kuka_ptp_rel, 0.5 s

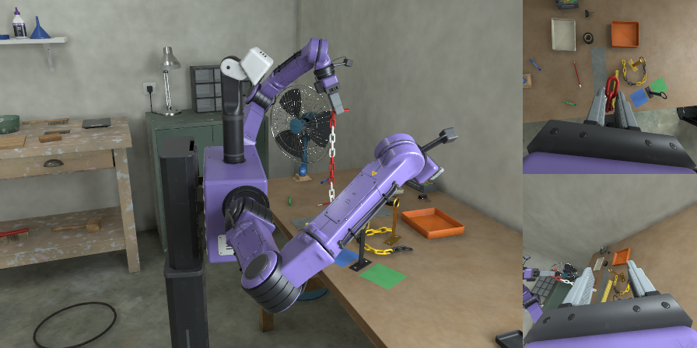R joints 147 91 72 108 113 71 -7, 475 -321 1213, 64 71 -29, 48 -66 -57, 60. L joints 151 51 80 98 -11 -134 -82, 420 222 1225, 37 -4 -93, -3 -100 2, 20. Torso joints 637. Base. Camera -5 -1242 1536, 10 93 -34, 99 -11 -1

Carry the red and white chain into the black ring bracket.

R: PTP_REL {A1 -1.48, A2 -14.64, A3 -3.80, A4 -2.39, A5 -9.97, A6 14.04, A7 30.01}
L: PTP_REL {A1 -6.63, A2 -8.46, A3 9.67, A4 4.26, A5 -0.84, A6 8.67, A7 -11.21}
L: GRIP(0.1)
SET_torso({t1 -1.0})
